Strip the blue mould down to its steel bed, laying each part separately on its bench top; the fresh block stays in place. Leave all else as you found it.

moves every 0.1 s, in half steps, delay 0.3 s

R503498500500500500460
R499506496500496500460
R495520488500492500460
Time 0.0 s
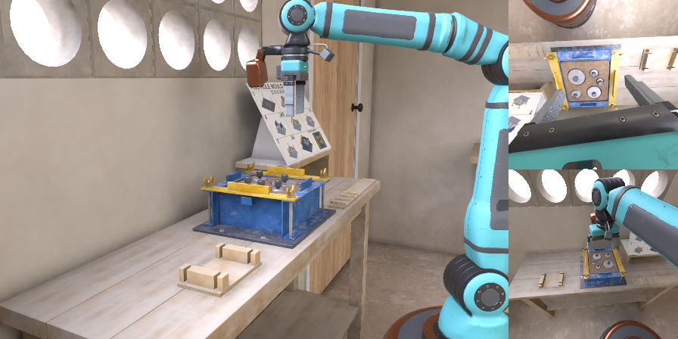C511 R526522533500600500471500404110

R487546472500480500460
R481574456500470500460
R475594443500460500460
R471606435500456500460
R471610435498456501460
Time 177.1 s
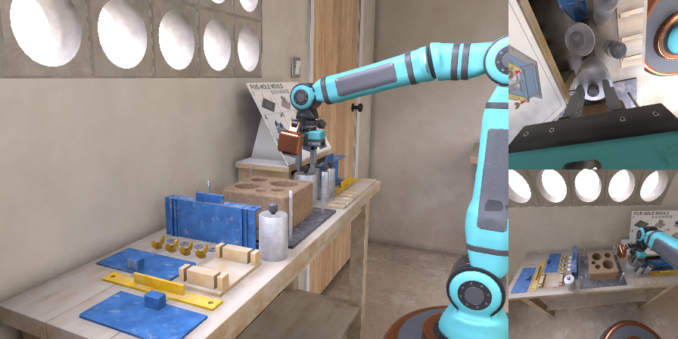C511 R540572597500600500588500453033

R509418492500502500500
R529408478500508500500
R549408466500514500540
R571418450500522500540
R584428441500528500540
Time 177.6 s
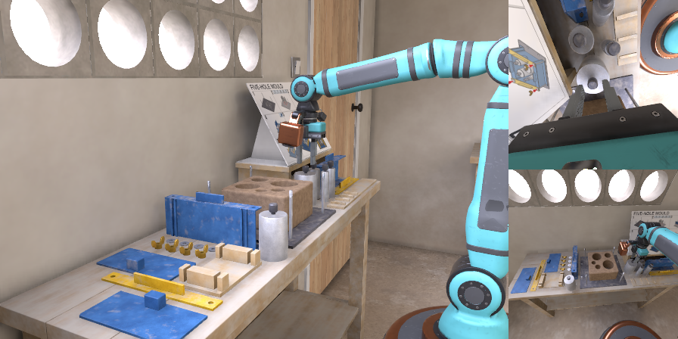C511 R541564596500600500588500453033

R592438435500534500533
R596444434500534500500
R594450435500532500500
R590454439500526500500
R572464452500518500500
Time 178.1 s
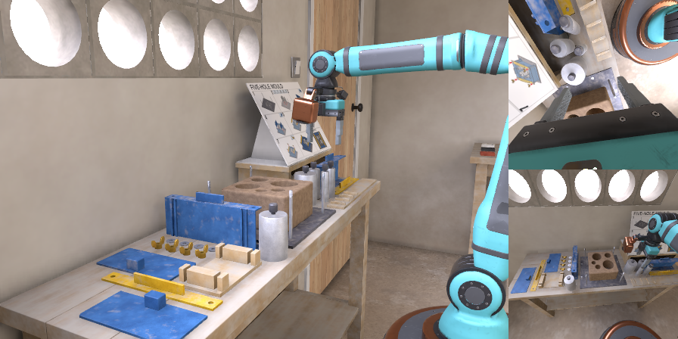C511 R555547586500600500579500439090

R552474466
R528486481
hold
hold
hold
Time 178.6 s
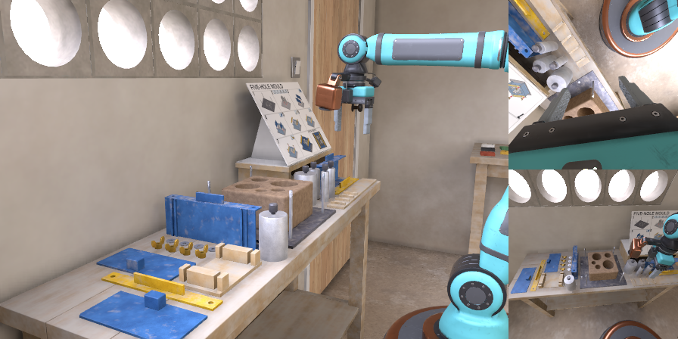C511 R572538575499600501567501426090

hold
hold
hold
hold
hold
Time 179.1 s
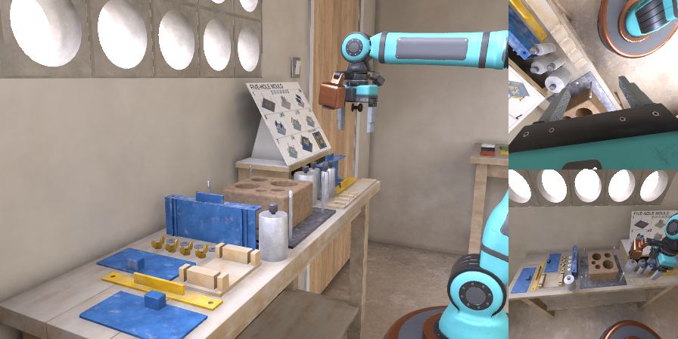C511 R574537574500600500567500426090

hold
hold
hold
hold
hold
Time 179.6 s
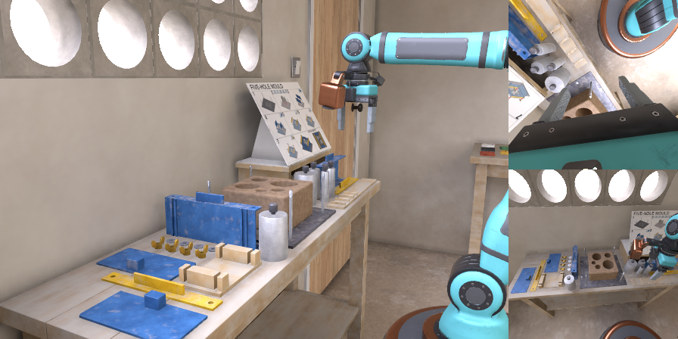C511 R574537574500600500567500426090

done
